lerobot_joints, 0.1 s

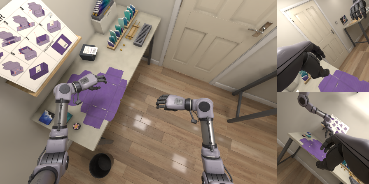R joints -3 14 110 75 -83 -68, 397 -138 1099, 9 45 -89, 17 87 46, 40, tips 15 19 124, 23 74 125, 5 74 125, -13 75 122, -34 75 109. L joints 11 20 91 73 -64 -61, 544 229 1100, 27 -37 -89, -53 71 -46, 40, tips 15 -19 124, 23 -74 125, 5 -75 126, -11 -40 66, -27 -37 60. Torso joints 731. Base. Head 0 69. Camera 216 0 1818, 36 0 -93, 0 -100 0
{"right_j1.pos": -2.7, "right_j2.pos": 14.5, "right_j3.pos": 109.7, "right_j4.pos": 75.5, "right_j5.pos": -83.3, "right_j6.pos": -68.1, "right_grip.pos": 41, "right_thumb_x.pos": 15.2, "right_thumb_y.pos": 19.4, "right_thumb_z.pos": 124.1, "right_index_x.pos": 22.9, "right_index_y.pos": 74.2, "right_index_z.pos": 125.3, "right_middle_x.pos": 5.0, "right_middle_y.pos": 74.1, "right_middle_z.pos": 125.2, "right_ring_x.pos": -13.3, "right_ring_y.pos": 75.1, "right_ring_z.pos": 121.9, "right_little_x.pos": -34.0, "right_little_y.pos": 75.2, "right_little_z.pos": 109.5, "left_j1.pos": 10.5, "left_j2.pos": 19.5, "left_j3.pos": 91.3, "left_j4.pos": 72.9, "left_j5.pos": -63.8, "left_j6.pos": -60.6, "left_grip.pos": 42, "left_thumb_x.pos": 14.8, "left_thumb_y.pos": -19.5, "left_thumb_z.pos": 124.5, "left_index_x.pos": 22.9, "left_index_y.pos": -74.1, "left_index_z.pos": 125.0, "left_middle_x.pos": 5.0, "left_middle_y.pos": -74.8, "left_middle_z.pos": 125.5, "left_ring_x.pos": -11.3, "left_ring_y.pos": -40.1, "left_ring_z.pos": 66.1, "left_little_x.pos": -27.0, "left_little_y.pos": -37.4, "left_little_z.pos": 59.7, "t1.pos": 731.1, "forward.pos": 0.0, "left.pos": 0.0, "turn_left.pos": 0.0, "pan.pos": 0.0, "tilt.pos": 68.8}

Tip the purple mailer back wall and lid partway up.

{"right_j1.pos": -2.6, "right_j2.pos": 14.4, "right_j3.pos": 109.7, "right_j4.pos": 75.5, "right_j5.pos": -83.3, "right_j6.pos": -68.1, "right_grip.pos": 41, "right_thumb_x.pos": 14.8, "right_thumb_y.pos": 18.8, "right_thumb_z.pos": 124.2, "right_index_x.pos": 22.7, "right_index_y.pos": 74.4, "right_index_z.pos": 124.7, "right_middle_x.pos": 5.0, "right_middle_y.pos": 74.0, "right_middle_z.pos": 125.2, "right_ring_x.pos": -13.6, "right_ring_y.pos": 75.1, "right_ring_z.pos": 121.8, "right_little_x.pos": -34.2, "right_little_y.pos": 75.1, "right_little_z.pos": 109.5, "left_j1.pos": 10.6, "left_j2.pos": 19.6, "left_j3.pos": 91.2, "left_j4.pos": 72.9, "left_j5.pos": -63.8, "left_j6.pos": -60.6, "left_grip.pos": 41, "left_thumb_x.pos": 15.4, "left_thumb_y.pos": -18.7, "left_thumb_z.pos": 123.8, "left_index_x.pos": 22.9, "left_index_y.pos": -74.2, "left_index_z.pos": 125.0, "left_middle_x.pos": 5.0, "left_middle_y.pos": -75.0, "left_middle_z.pos": 125.1, "left_ring_x.pos": -11.3, "left_ring_y.pos": -39.9, "left_ring_z.pos": 65.4, "left_little_x.pos": -27.0, "left_little_y.pos": -37.2, "left_little_z.pos": 60.0, "t1.pos": 731.1, "forward.pos": 28.8, "left.pos": -36.6, "turn_left.pos": 6.7, "pan.pos": 0.0, "tilt.pos": 68.8}
